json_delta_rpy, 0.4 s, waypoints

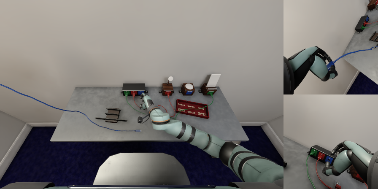R 445 8 107, 42 47 -78, 89 -3 46, 16, tips 14 19 91, 14 60 92, 5 37 62. L 329 469 407, 3 16 -99, -98 22 0, 6, tips 14 -25 91, 15 -49 91, 6 -38 53. Base. Head 0 50. Camera 96 2 641, 60 0 -80, 0 -100 0

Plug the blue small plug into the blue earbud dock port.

{"right": {"position": {"x": -91.6, "y": 9.1, "z": -62.8}, "rotation": {"roll": -19.1, "pitch": 21.1, "yaw": -8.2}, "thumb": {"thumb_x": 0.6, "thumb_y": -0.7, "thumb_z": -0.2}, "index": {"index_x": 0.0, "index_y": -0.1, "index_z": 0.0}, "middle": {"middle_x": 0.0, "middle_y": 0.0, "middle_z": 0.1}}, "left": {"position": {"x": -0.1, "y": -0.2, "z": 0.2}, "grip": 0.00, "thumb": {"thumb_x": 1.0, "thumb_y": -9.0, "thumb_z": -3.3}, "index": {"index_x": 2.1, "index_y": 10.3, "index_z": -6.2}, "middle": {"middle_x": 0.0, "middle_y": 0.0, "middle_z": -0.1}}, "base": {"forward": 0.0, "left": -0.2, "turn_left": 0.0}}
